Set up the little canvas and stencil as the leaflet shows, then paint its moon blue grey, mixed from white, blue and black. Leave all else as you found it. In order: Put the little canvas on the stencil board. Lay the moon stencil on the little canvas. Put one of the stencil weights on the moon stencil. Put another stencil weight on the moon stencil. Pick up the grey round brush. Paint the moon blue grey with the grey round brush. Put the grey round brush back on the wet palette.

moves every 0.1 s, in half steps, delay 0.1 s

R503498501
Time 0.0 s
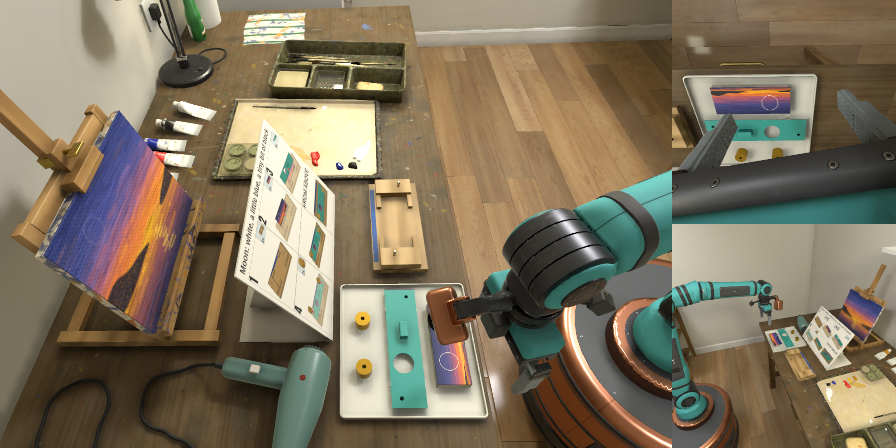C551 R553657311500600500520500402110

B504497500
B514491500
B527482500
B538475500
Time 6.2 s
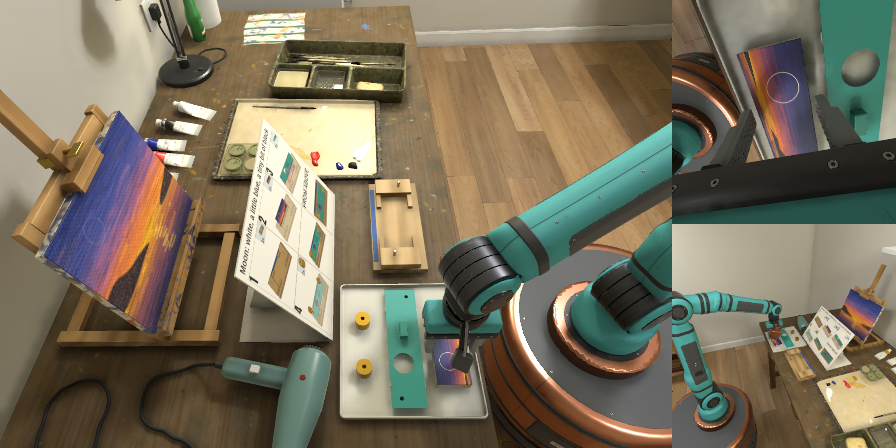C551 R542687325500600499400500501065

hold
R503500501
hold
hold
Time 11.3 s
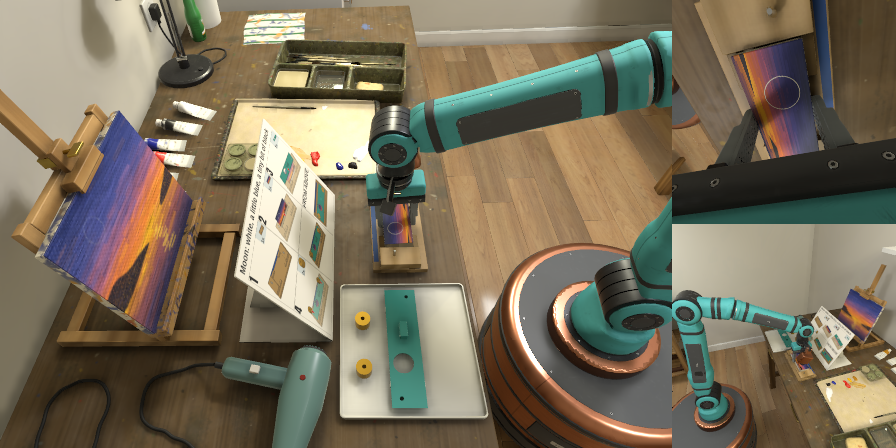C551 R525685394509600499400509501057

R499502498502500516500
R501508497500500517500
R502512499500500513500
R502508499
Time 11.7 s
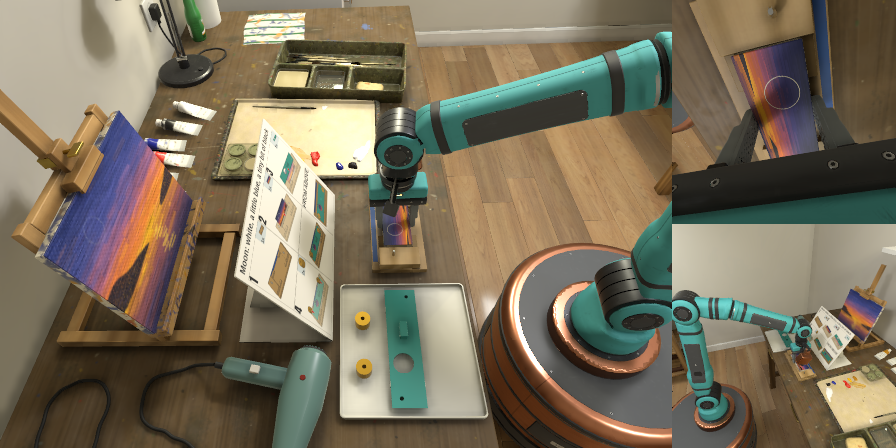C551 R525686394503600499400503501057

hold
hold
hold
R502498499500500500510
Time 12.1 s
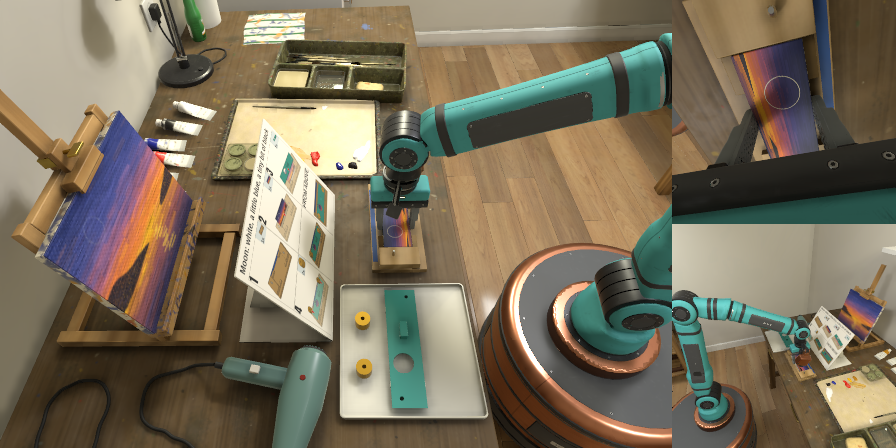C551 R525687394500600499400500501057

R502498499500500500509
hold
hold
R502484499
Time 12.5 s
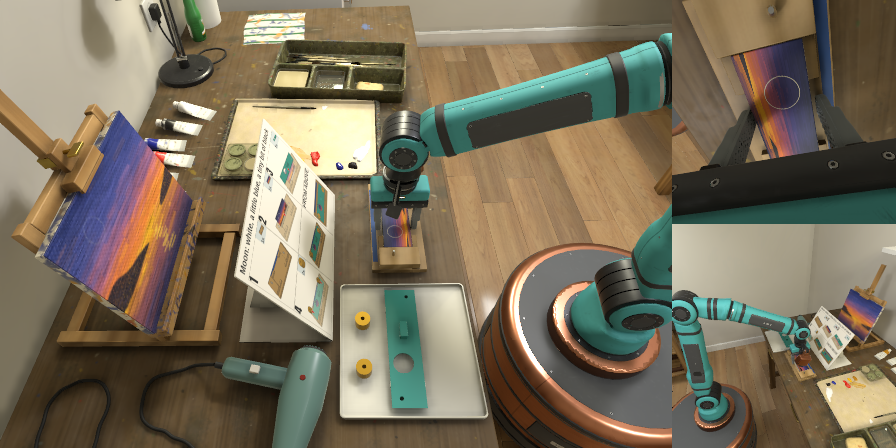C551 R525687394500600499400500501066

R502462499
R502438493501496502500
R501424485504488505500
R500434470509478507500
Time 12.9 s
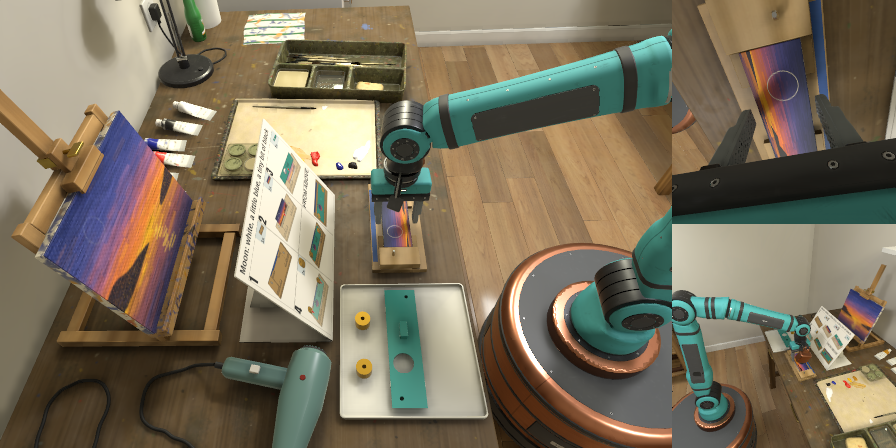C551 R525680393500600499400500500066

R500460458512470511500
R497486450513464512500
R496500446514462514500
R498504446514460514500
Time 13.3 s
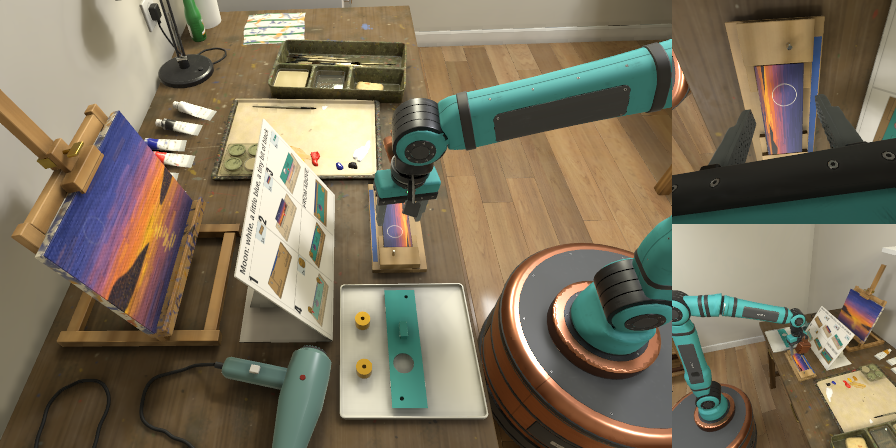C551 R525674387494600505401495484066

R498504446514460514500
R498502446515460514500
R498502446515460514500
R497502444514460514500
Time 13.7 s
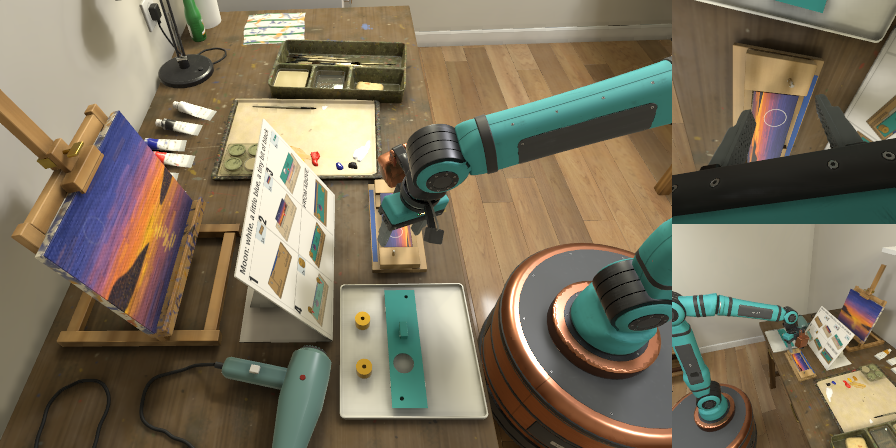C551 R524675376482598512411489456066

R498502446514460514500
R496504446514460514500
R495502444514460514500
R497502444514460514500
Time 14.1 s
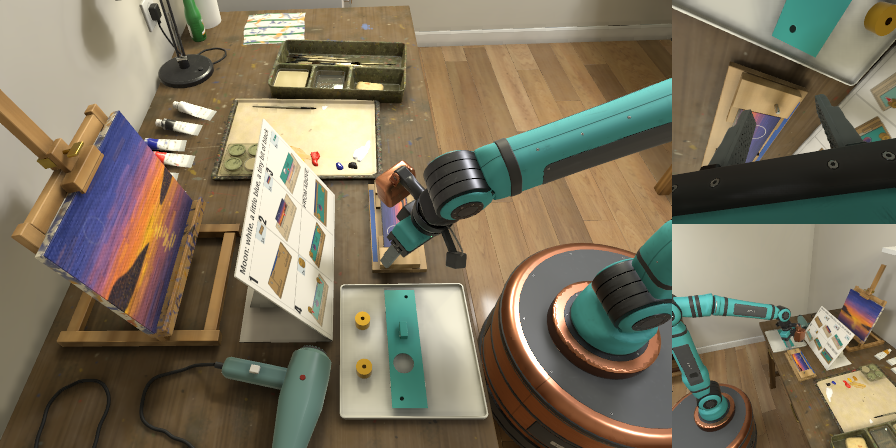C551 R523676366470594514426487434066

R497500444514462514500
R497502444514462514500
R497502444514460514500
R497502442514460514500
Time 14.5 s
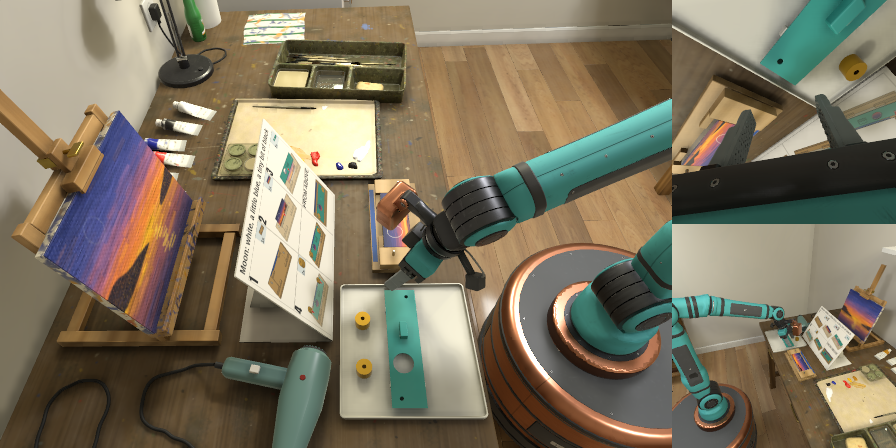C551 R523676356459590514445488417066

R497502444514460514500
R497502442514460514500
R498500441514460514500
R498502441512460515500
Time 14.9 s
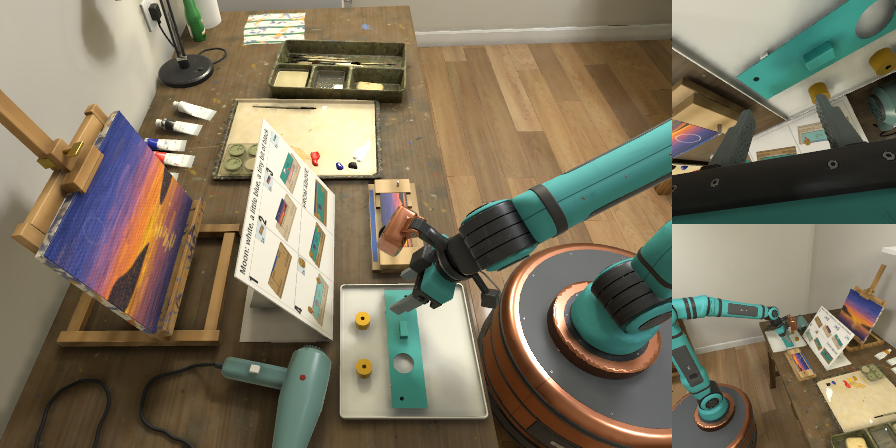C551 R522677346448585510469492405066

R498502441512460515500
R498502448511464513500
R500500458510472509500
R501498472506482506500
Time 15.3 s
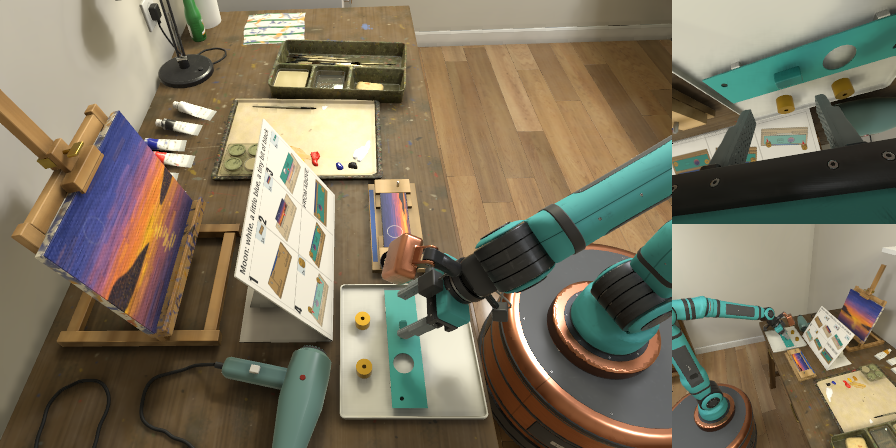C551 R522678336439579503492498400066

R501498485503490503500
R501498496
hold
hold
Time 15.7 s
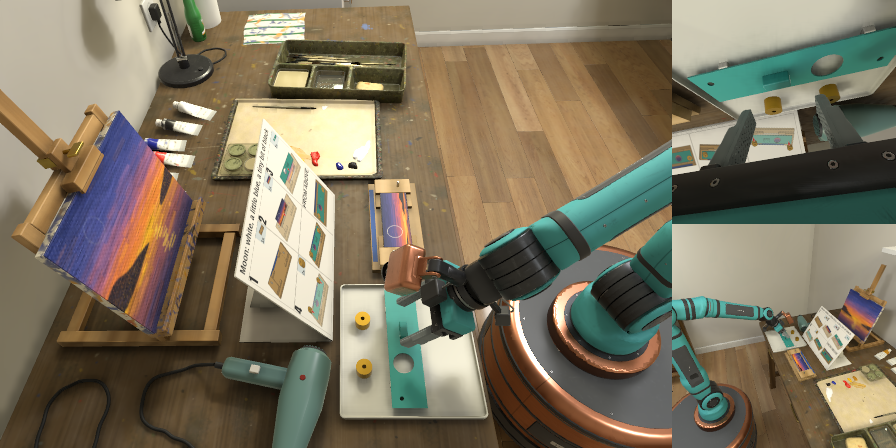C551 R522678333438578501499500400066

hold
hold
hold
R501498504
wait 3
